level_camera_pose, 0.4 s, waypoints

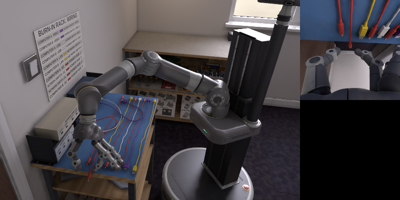R -220 717 660, 1 90 -45, 99 -7 -11, 42, tips 0 -41 176, 30 125 157, 0 24 178, -30 125 157. Base. Camera 756, 1 52 85, 100 -3 0
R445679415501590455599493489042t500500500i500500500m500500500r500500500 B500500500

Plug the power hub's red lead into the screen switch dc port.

R445680415502585448599491490022t500515499i500498502m500492498r500500501
